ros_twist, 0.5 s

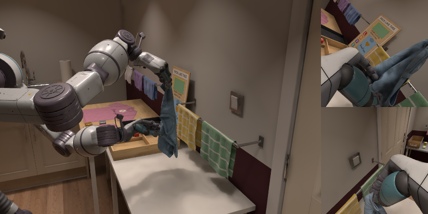R 872 -68 1276, 48 31 -82, 54 -84 0, 0, tips 16 51 153, 27 65 155, 6 66 155. L 833 -63 1045, 96 -12 -25, -13 -99 -1, 34, tips 22 -31 153, 30 -85 154, 6 -85 154. Base. Camera 693 -1215 1543, 12 94 -31, 99 -13 -1

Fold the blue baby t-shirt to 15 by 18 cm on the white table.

right_twist: {linear: {x: 0.000, y: 0.000, z: 0.000}, angular: {x: 0.00, y: 0.00, z: 0.00}}
right_gripper: {position: 0.000}
right_thumb: {thumb_x: 0.000, thumb_y: 0.000, thumb_z: 0.000}
right_index: {index_x: 0.000, index_y: 0.000, index_z: 0.000}
right_middle: {middle_x: 0.000, middle_y: 0.000, middle_z: 0.000}
left_twist: {linear: {x: 0.013, y: 0.002, z: 0.001}, angular: {x: 0.00, y: 0.00, z: 0.42}}
left_gripper: {position: 0.034}
left_thumb: {thumb_x: 0.000, thumb_y: 0.000, thumb_z: 0.000}
left_index: {index_x: 0.000, index_y: 0.000, index_z: 0.000}
left_middle: {middle_x: 0.000, middle_y: 0.000, middle_z: 0.000}
cmd_vel: {linear: {x: 0.000, y: 0.000}, angular: {z: 0.000}}
